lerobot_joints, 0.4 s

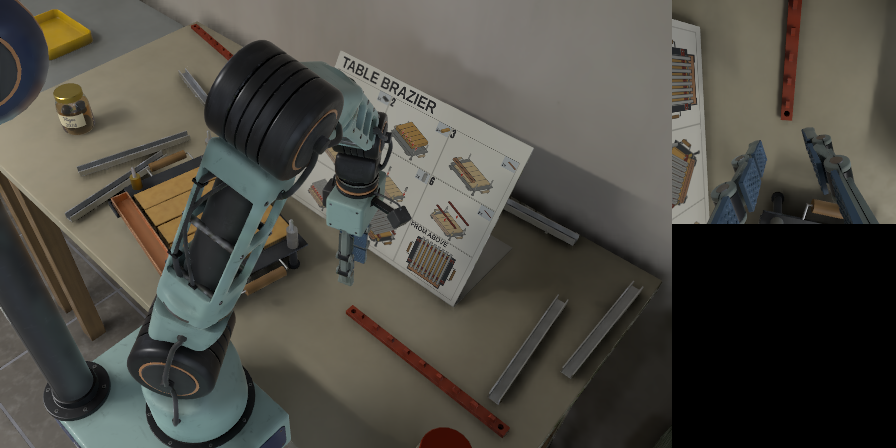R joints 56 19 67 130 -24 45 99, 373 25 134, -1 1 -100, -95 -31 0, 44. Torso joints 415. Base. Camera -160 -428 963, 51 47 -72, 68 -73 1
{"j1.pos": 55.9, "j2.pos": 18.7, "j3.pos": 66.9, "j4.pos": 129.8, "j5.pos": -24.0, "j6.pos": 45.4, "j7.pos": 99.0, "grip.pos": 32, "t1.pos": 415.2, "forward.pos": 0.0, "left.pos": 0.0, "turn_left.pos": 0.0}

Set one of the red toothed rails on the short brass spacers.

{"j1.pos": 62.2, "j2.pos": 22.0, "j3.pos": 56.7, "j4.pos": 130.5, "j5.pos": -28.3, "j6.pos": 41.1, "j7.pos": 98.3, "grip.pos": 32, "t1.pos": 415.5, "forward.pos": 0.0, "left.pos": 0.1, "turn_left.pos": 0.0}
